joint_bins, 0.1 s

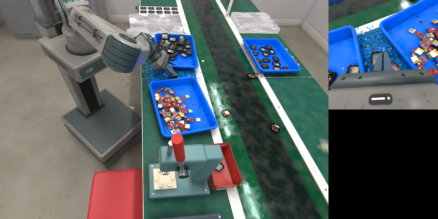R joints 16 83 57 143 -160 84 -62, 407 256 33, 67 32 -67, 43 -90 -1, 3. Torso joints 519. Camera 823 -370 696, -36 50 -79, 76 65 6

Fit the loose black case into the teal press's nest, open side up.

133 118 139 128 141 120 123 0 128
